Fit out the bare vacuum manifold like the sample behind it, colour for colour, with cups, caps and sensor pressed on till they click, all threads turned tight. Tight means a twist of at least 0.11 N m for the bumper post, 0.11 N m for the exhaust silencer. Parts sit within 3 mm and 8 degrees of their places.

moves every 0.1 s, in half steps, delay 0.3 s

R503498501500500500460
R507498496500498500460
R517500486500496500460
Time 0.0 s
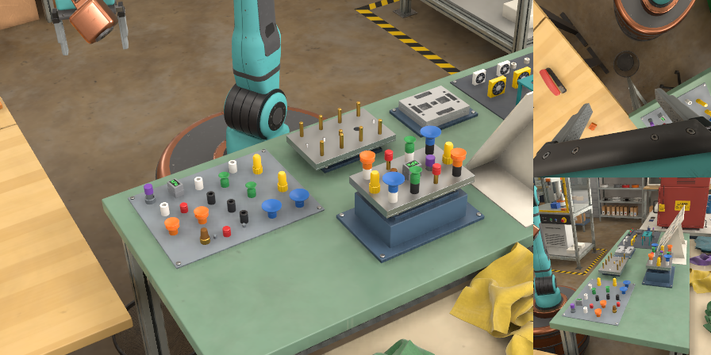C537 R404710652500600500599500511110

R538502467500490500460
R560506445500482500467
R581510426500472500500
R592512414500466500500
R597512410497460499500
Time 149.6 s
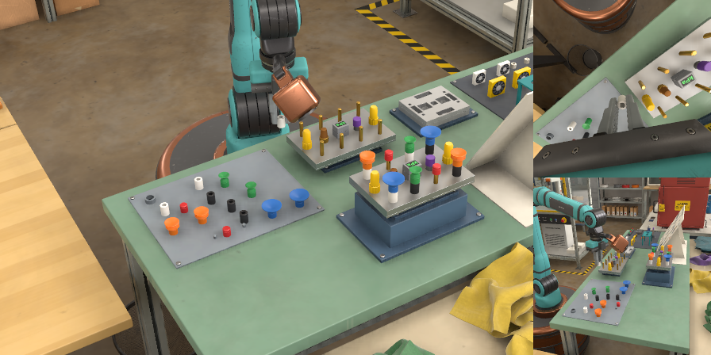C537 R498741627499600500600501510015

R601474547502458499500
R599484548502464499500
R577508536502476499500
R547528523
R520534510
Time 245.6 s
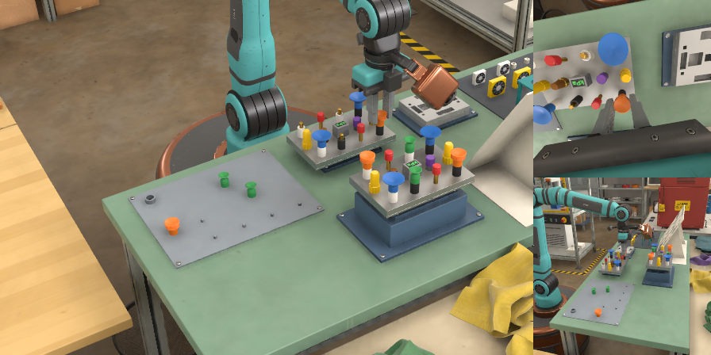C537 R546745629500600500584500555026

R499492503
R499480503
R486464494
R463450483
R436454466500502500507
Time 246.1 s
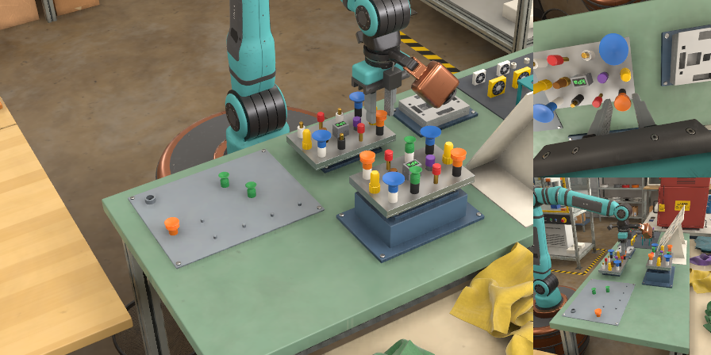C537 R546744628500600500584500555035

R411472451500506500500
R395494441500508500500
R387506436500508500500
R387508436500508500500
R385510436500508500500
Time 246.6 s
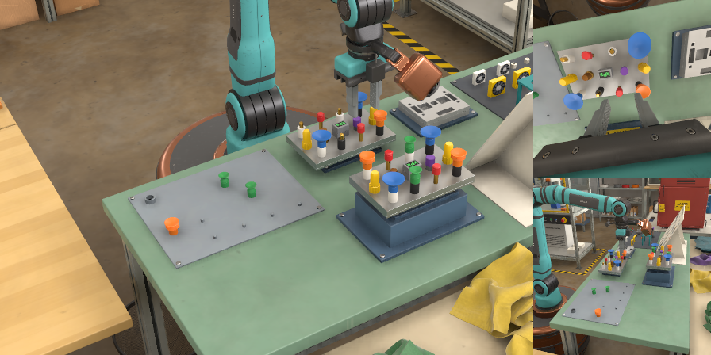C537 R535736622500600500585500553042

R385508436498508501500
R385510436499510503500
R385510436499510503500
R385510436501510502500
R385508436500510500500
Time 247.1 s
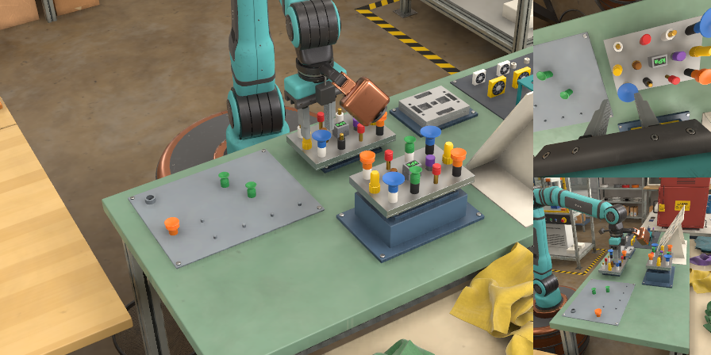C537 R511738608501600500588499548042

R384508434498510501500
R385510436499510503500
R387510436499510503500
R387510436499510503500
R386508434499508503500
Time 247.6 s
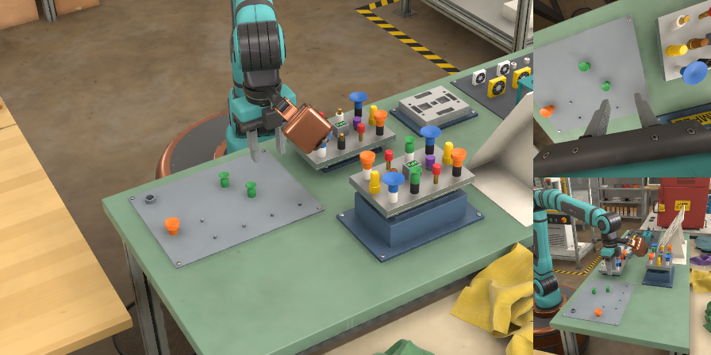C537 R487741594501600500591499541042

R387508436501508502500
R387510436501508502500
R389516437500508500500
R395522441498506501500
R415534452498504501500
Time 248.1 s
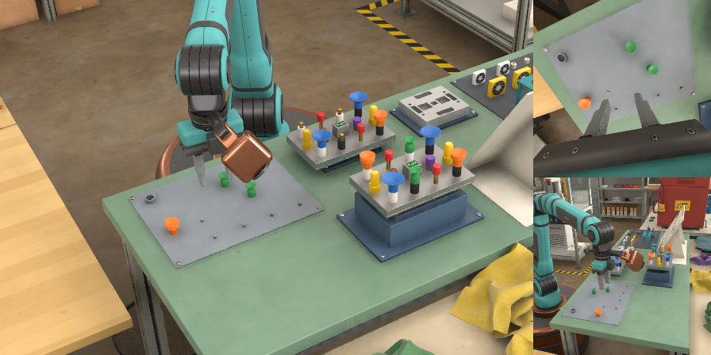C537 R463743579500600500594500535042

R444544470
R474544485
R491532497
R500516500
hold
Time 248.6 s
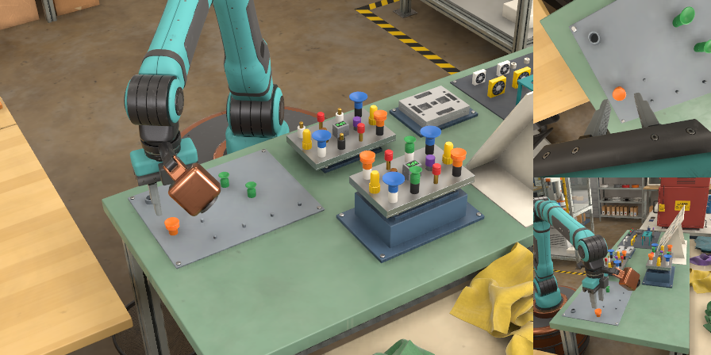C537 R444750569501600500595499531042

hold
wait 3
R503498503
R505498503
hold
hold
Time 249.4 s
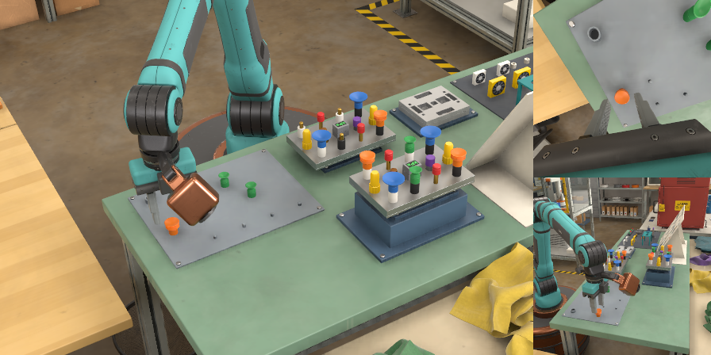C537 R444753568500600500595500532042

hold
R501508504
R499520504
R499530504
R501530502
R501520502
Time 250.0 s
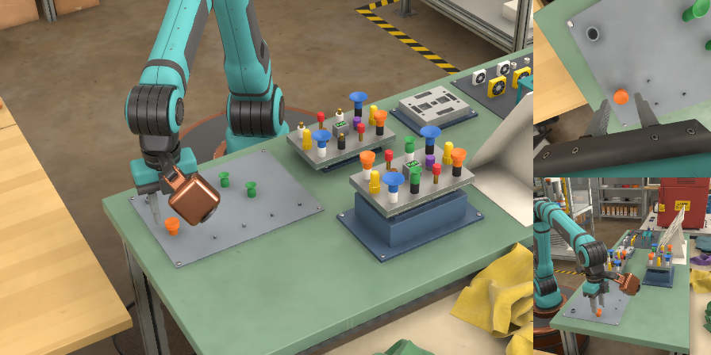C537 R444754568500600500595500532042

hold
hold
R503498501500500500474
hold
hold
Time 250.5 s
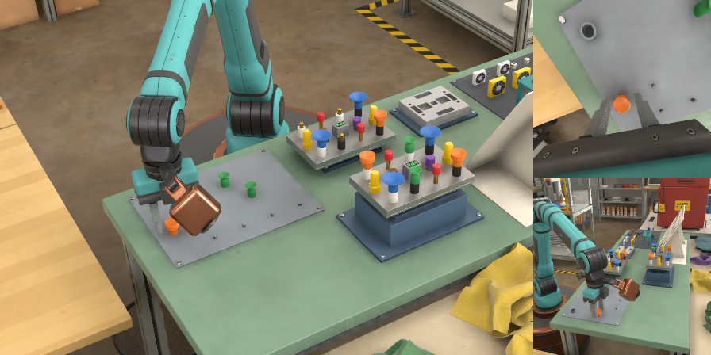C537 R444759568500600500595500532042

hold
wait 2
R503484503
R507472508
R525454526
R548446545
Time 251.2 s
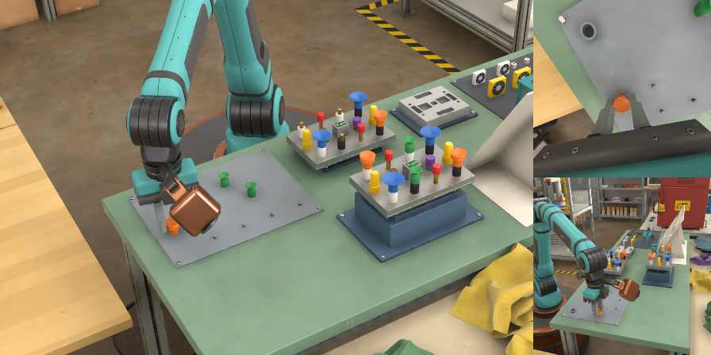C537 R444759568500600500595500532026

R568450567
R581458581
R589466589
R592470590
R592472590
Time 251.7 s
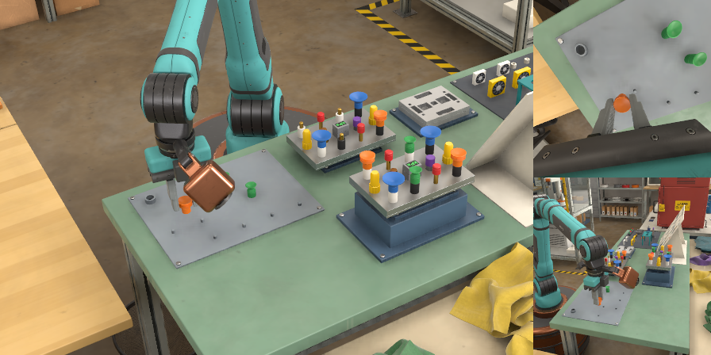C537 R452751576500600500595500532026

R592472590
R593472592
R593470592
R591470593
R590470591
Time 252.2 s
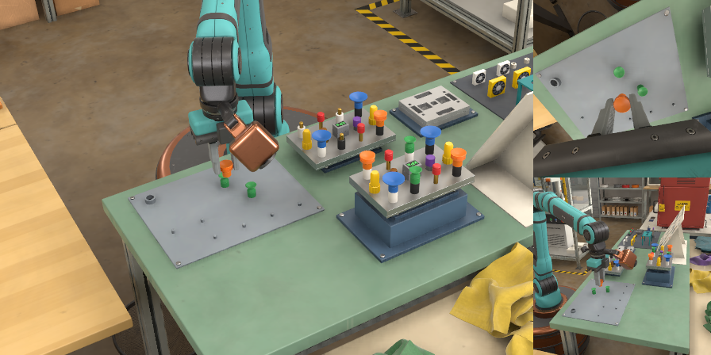C537 R471745595500600500595500532026

R590472591
R592472590
R589474589
R584478584
R568494568
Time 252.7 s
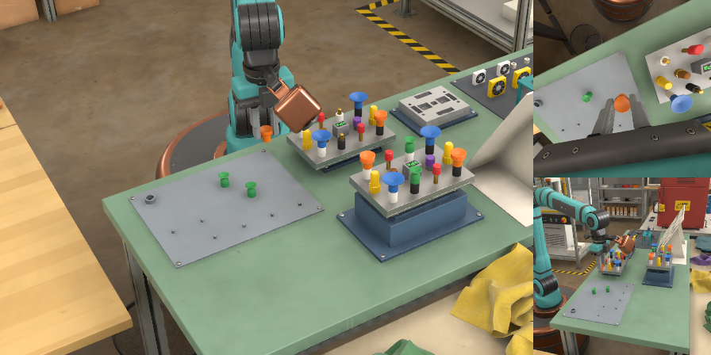C537 R490739614500600500595500532026

R549510549
R528518529
R511516513
R502508506
hold
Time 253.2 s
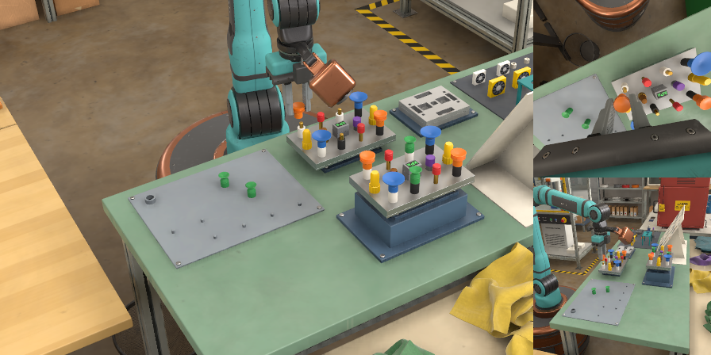C537 R505738629500600500595500532026

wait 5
R498498501
hold
hold
R499498503
hold
hold
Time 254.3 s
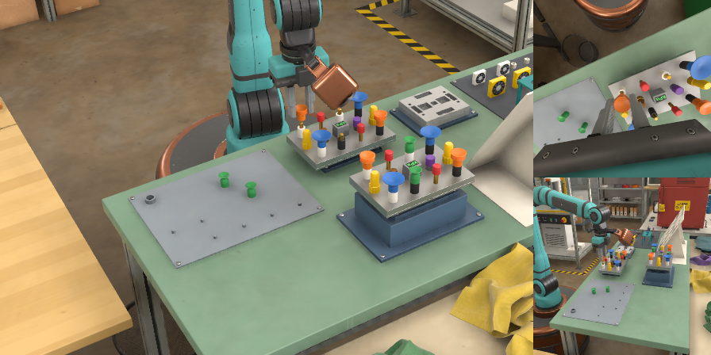C537 R506740630500600500595500532026

R499504503
R499510503
R499516503
R499520503
R499522503
R499522503
R501522502
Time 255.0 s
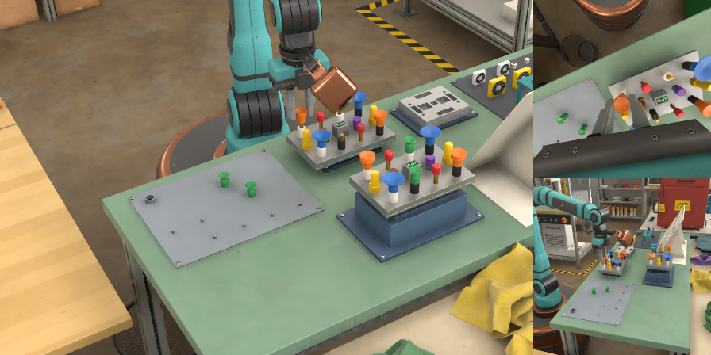C537 R506742630500600500595500532026

R501518502
R501506502
R501494502
R501490502
hold
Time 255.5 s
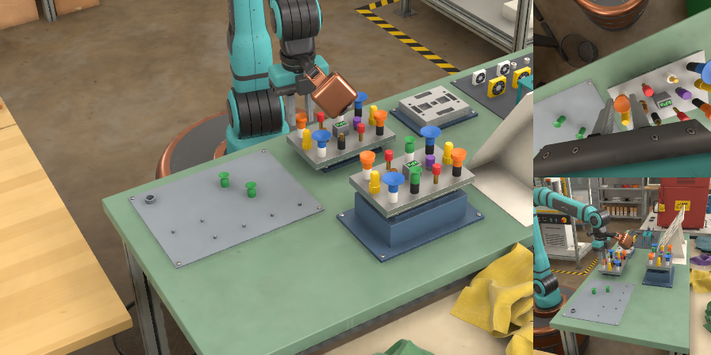C537 R506745630500600500595500532026

hold
hold
R499490503500500500510
R499490503500500500509
hold
hold
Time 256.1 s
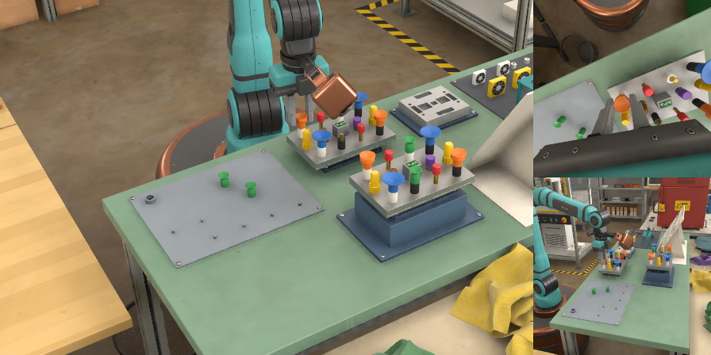C537 R506745630500600500595500531028

R500492500
R500478500
R489468487
R472464465
R452478436
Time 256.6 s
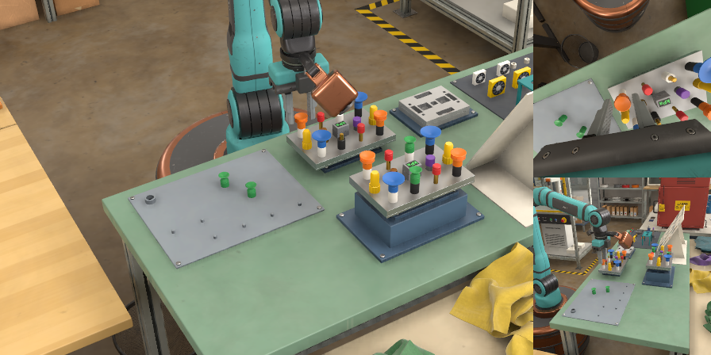C537 R506743630500600500595500531035

R436500413
R429522403
R423534399
R423538399498500501500
R424540401
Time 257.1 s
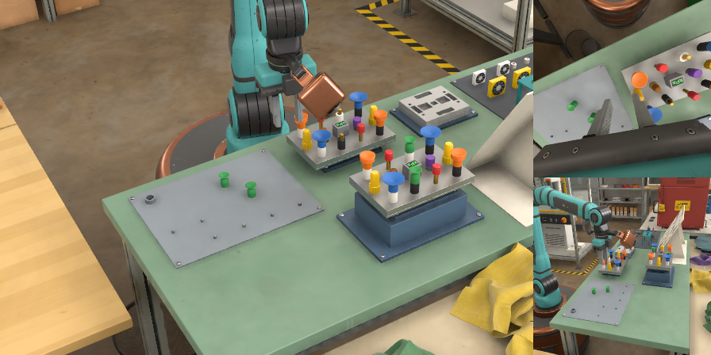C537 R498739619500600501595500532035

R435542414
R452544436
R471540461
R486530483
R494516496
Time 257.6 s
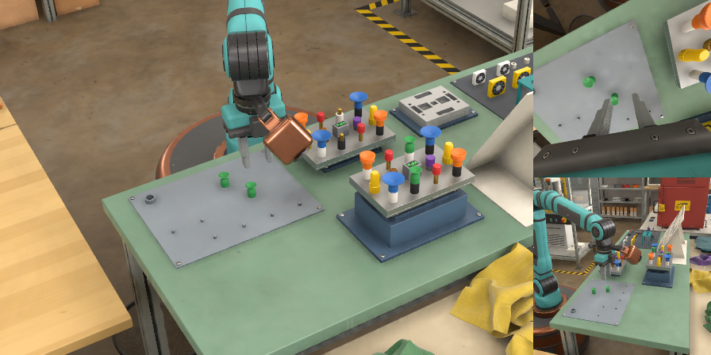C537 R483748598500600500595499531035

hold
hold
hold
hold
R501510502
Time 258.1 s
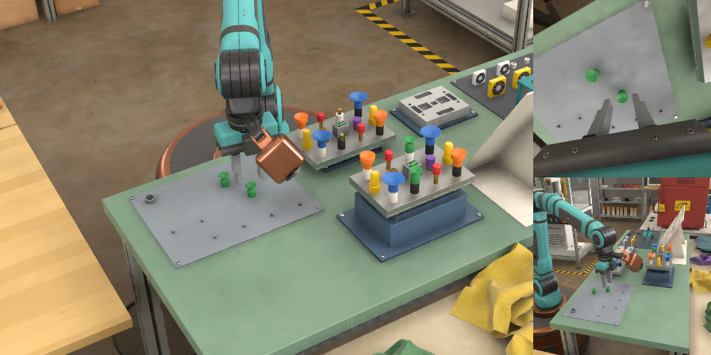C537 R480753594500600500595500531035

R499522503
R498532501
R498532501
R501520502
R501510502
hold
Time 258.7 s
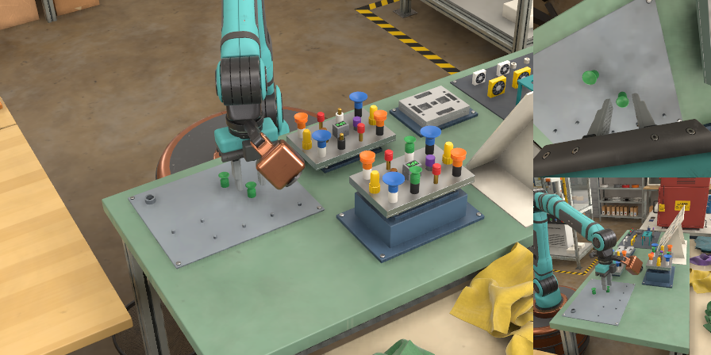C537 R480757594500600500595500531035

R501498502500500500475
hold
hold
hold
hold
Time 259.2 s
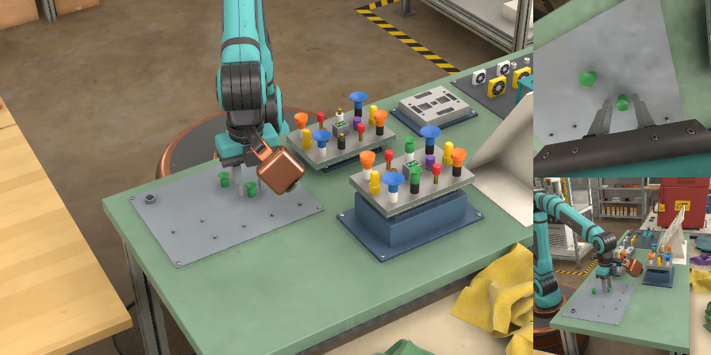C537 R480760594500600500595500531025

hold
R501484502
R501466504
R516440516500504500500
R532422534500510500500
R557422559500522500500
R576434579500532500500
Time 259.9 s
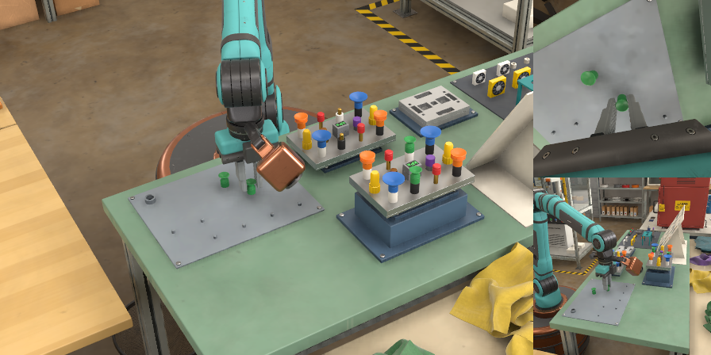C537 R480757594500600500595500531020

R586448586500542500500
R586454586500546500500
R583456582500546500500
R579458584500546500500
R579458584499546498500
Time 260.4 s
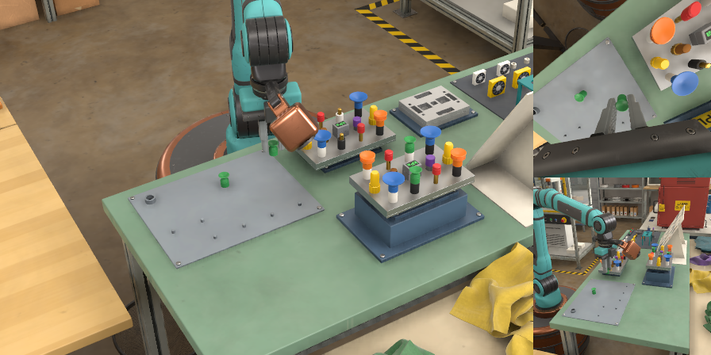C537 R494743608499600500599501511020

R581456583499548498500
R584456586501546497500
R587460588502544499500
R584482584502536499500
R575508577502528499500
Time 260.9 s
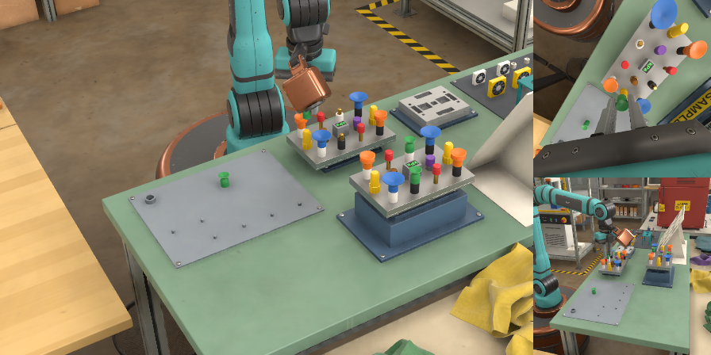C537 R511734625500600499597500476020

R550538551
R524554528
R507548508
R499532503
R499514503
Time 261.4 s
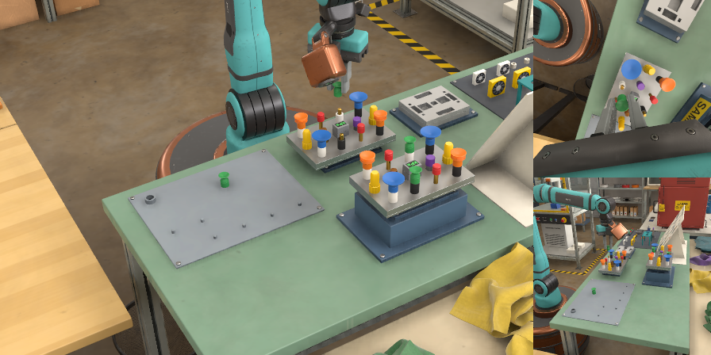C537 R526734640499600500590500456020

hold
hold
hold
R498504501
R498510501
R499516503
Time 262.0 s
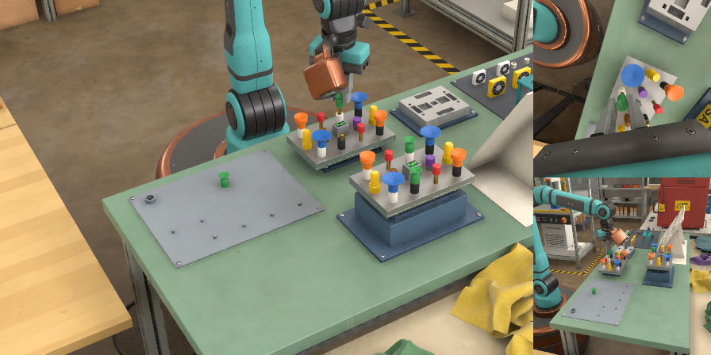C537 R527740641500600500590500455020

R499518503
R499520503
R499522503
R499524503
R499520503
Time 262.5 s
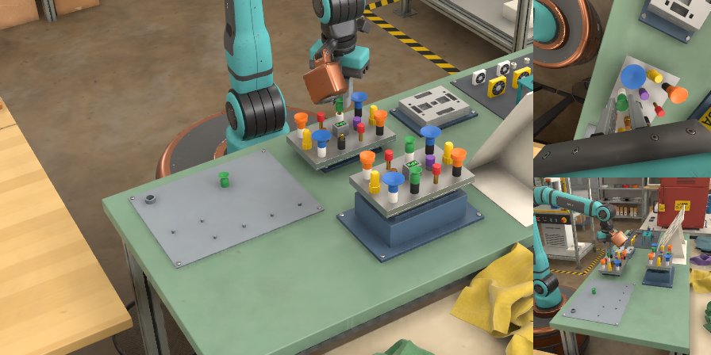C537 R526743641500600500590500455020

R499506503
R499494503
R499492503
hold
hold
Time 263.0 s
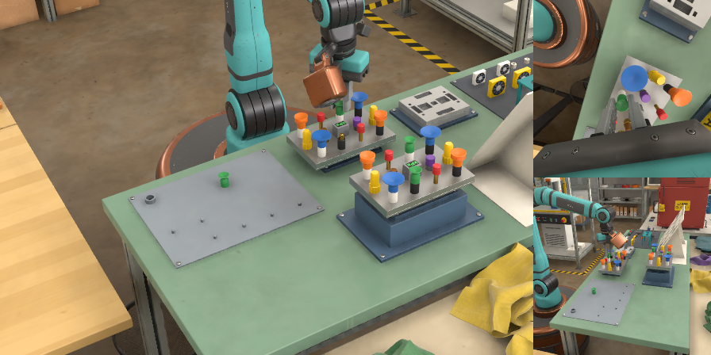C537 R526745641500600500590500456020

R499492503500502500510
R499492503500502500509
hold
hold
R498496501
R498486501
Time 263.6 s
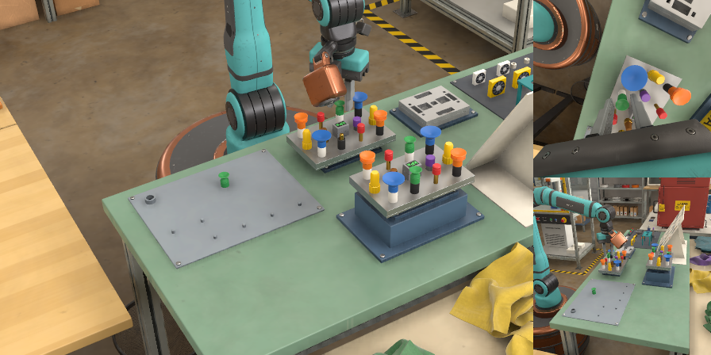C537 R526744641500600500589500455029

R496472499
R482452491
R464442480500500500507
R435458462
R414486448
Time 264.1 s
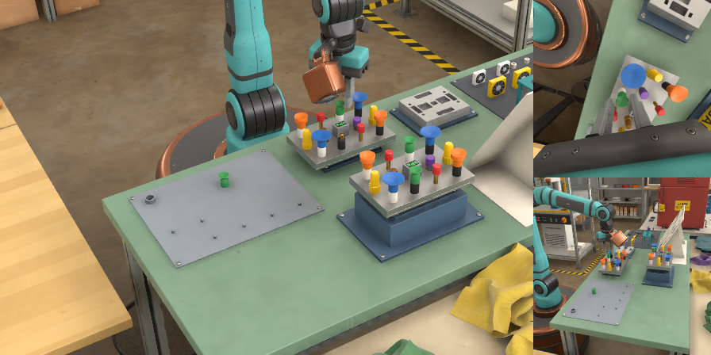C537 R526742641500600500589500455029

R398510438
R393520436
R391522436
R389522437
R389524435
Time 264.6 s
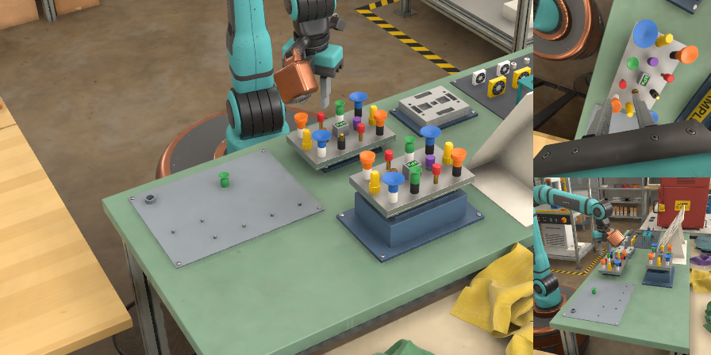C537 R511737631501600500589499455036

R391522434
R391522434
R391524434
R396528437
R403534441
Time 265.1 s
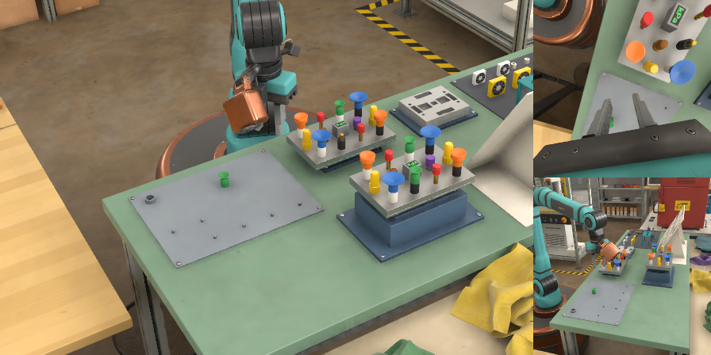C537 R488742617501600500589499455036

R427542456
R453544473
R480536490
R492524496
hold
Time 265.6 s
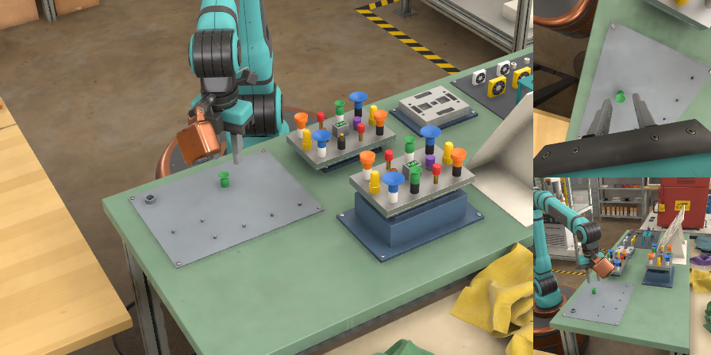C537 R468749604501600501589499455036

hold
hold
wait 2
R501510504
R501522504
R503530503
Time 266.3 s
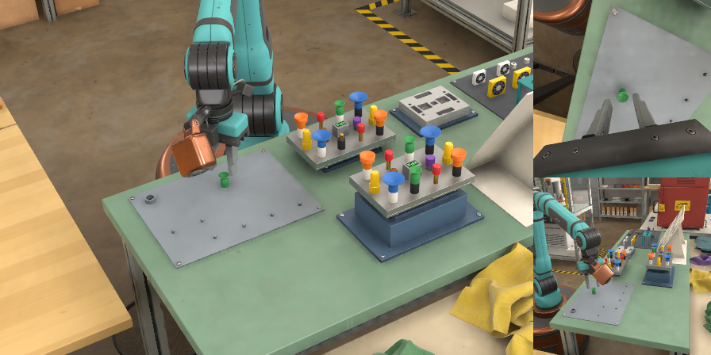C537 R466753603500600500589500455036

R503530501
R501520502
R501510502
hold
R501498504500500500474
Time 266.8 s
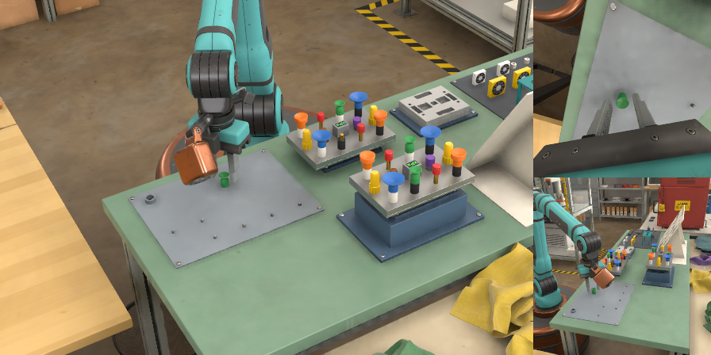C537 R467759603500600500589500455036

hold
R501498502
hold
hold
hold
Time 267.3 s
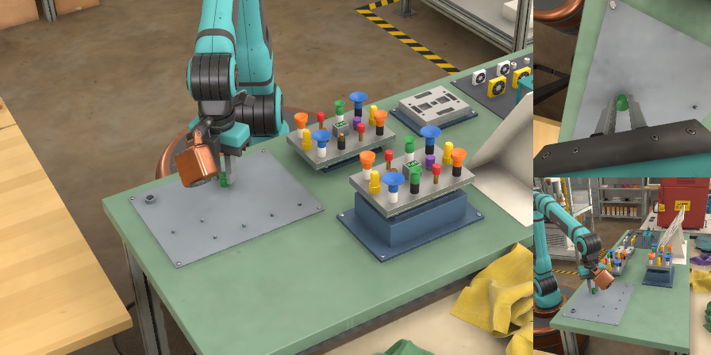C537 R467759603500600500589500455020

R503484503
R509470503
R533448510
R560436516
R590434524500502500500
R610438528500504500500
R619444531500506500500
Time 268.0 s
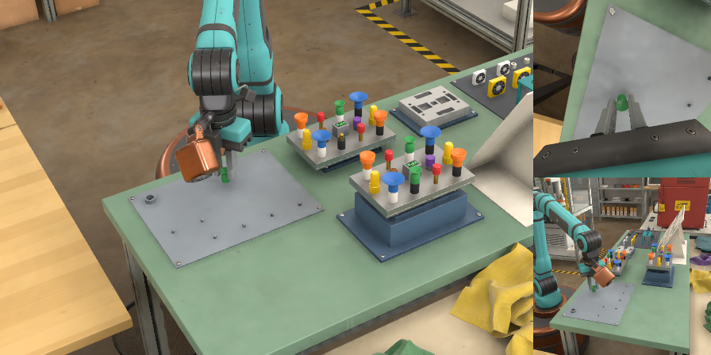C537 R468756604500600500589500455020

R624446532500506500500
R624446532499506498500
R624446532499506498500
R624446532501506497500
R623450530502506499500
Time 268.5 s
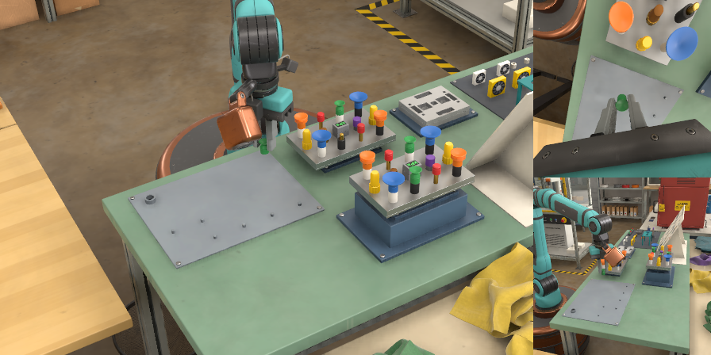C537 R490743609499600500588501452020

R619466529502506499500
R608490528
R576522520499502498500
R539544511
R512544505
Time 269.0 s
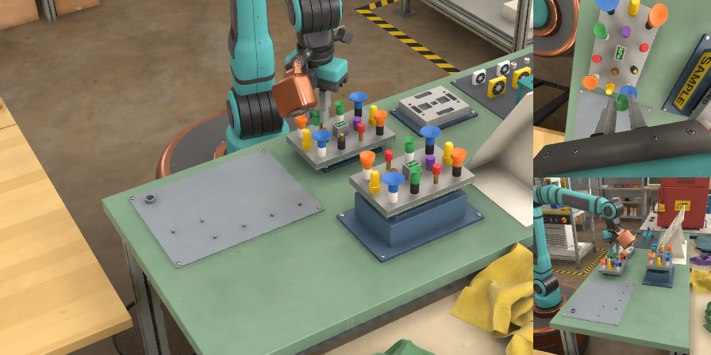C537 R516733615499600500586501448020

R501530502
R499512503
hold
hold
hold
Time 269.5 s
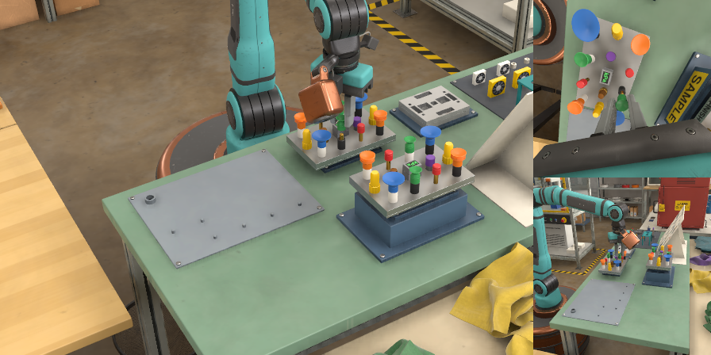C537 R526739618500600500585500448020

R498504501
R498512501
R498518501
R499520503
R499520503
R499520503
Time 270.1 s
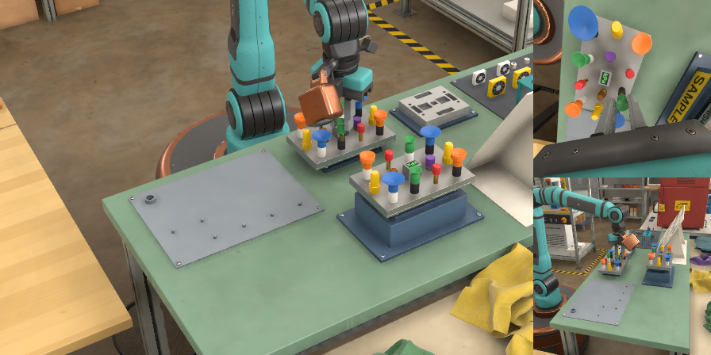C537 R526741618500600500585500448020

R499522503
R499518503
R499508503
R499496503
R499492503
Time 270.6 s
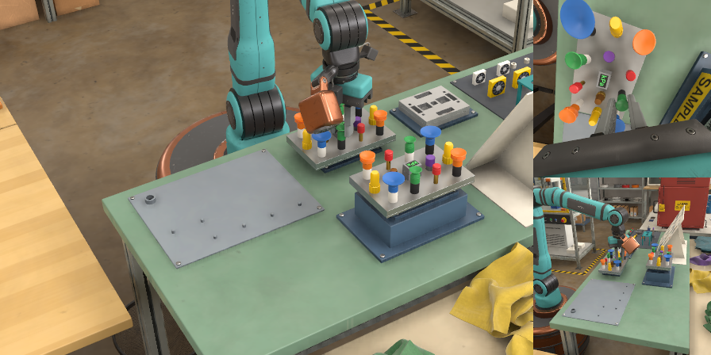C537 R526745618500600499585499448020

hold
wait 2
R499492503500500500510
R499492503500500500509
hold
hold
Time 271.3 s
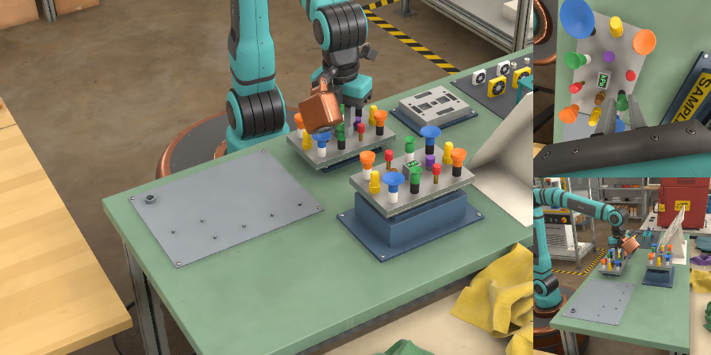C537 R526745618500600500585500448020

R498492501
R498476501
R499448503
R501414504
R503390516500500500540
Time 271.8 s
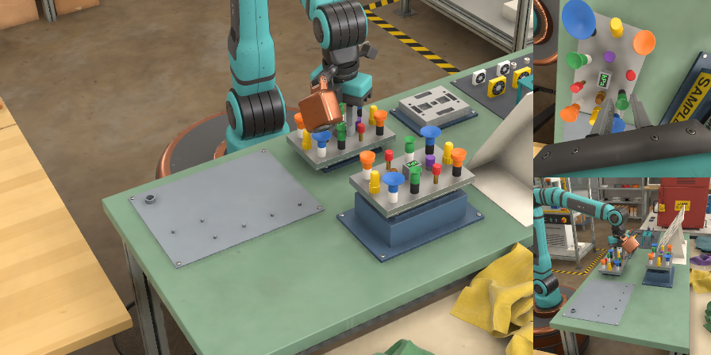C537 R526744618500600500585500448029

R507378535500500500540
R513386561500500500540
R518402582500500500540
R519428584502500499530
R514450569
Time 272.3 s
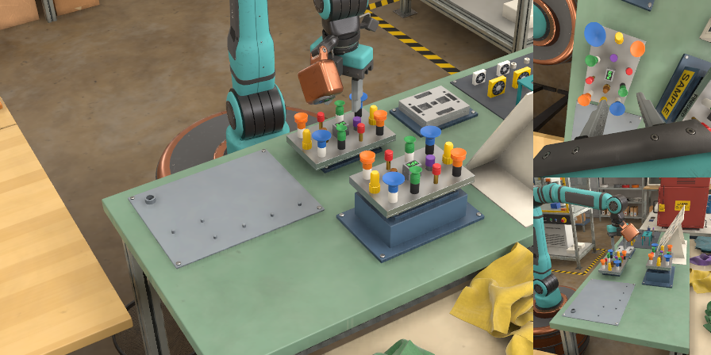C537 R526727620500600499585500448061

R510472545
R505486523
R501494510
hold
hold
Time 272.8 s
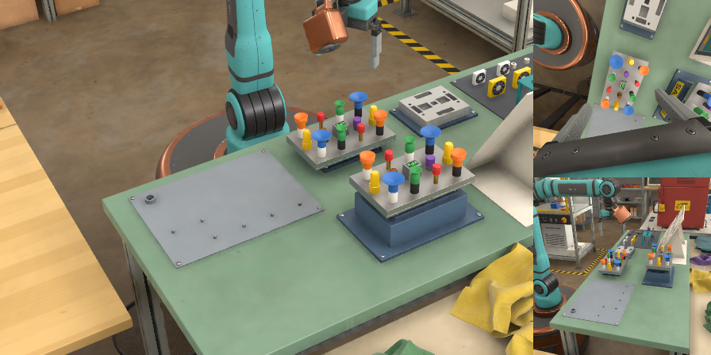C537 R530712634500600500585500448110

hold
hold
hold
hold
hold
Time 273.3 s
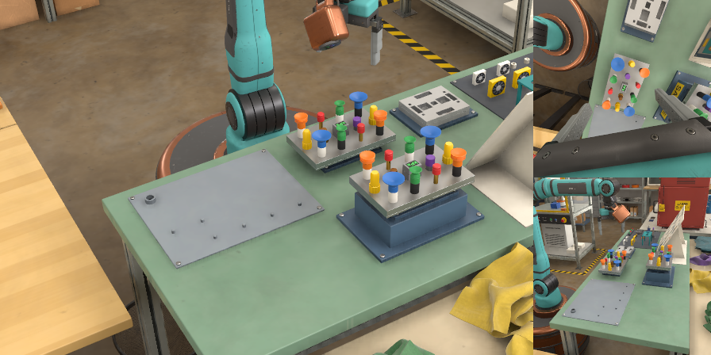C537 R530712635500600500585500448110

hold
hold
hold
hold
hold
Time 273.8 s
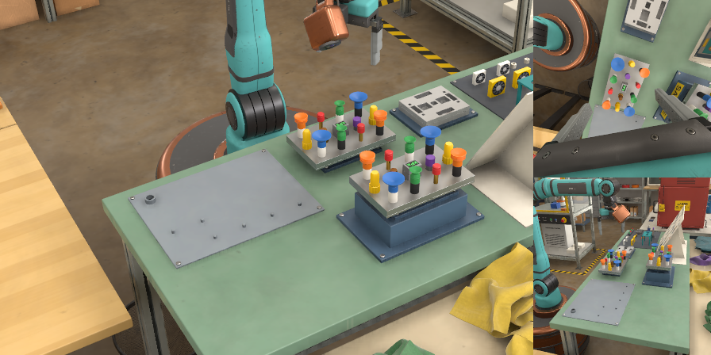C537 R530712635500600500585500448110

done
